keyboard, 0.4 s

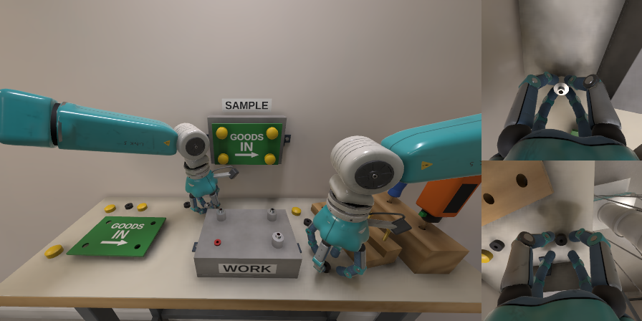R 177 316 209, 1 100 0, -83 0 -56, 34, tips 0 -23 123, 23 0 123, 0 24 123, -24 0 123. L -97 323 372, 8 99 14, 80 3 -60, 16, tips 0 14 122, 15 0 122, 0 -15 123, -14 0 122. Base. Head 0 25. Camera 348, 0 42 91, 100 0 0

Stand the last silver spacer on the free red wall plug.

L> d2 r35 s9 i7 x15
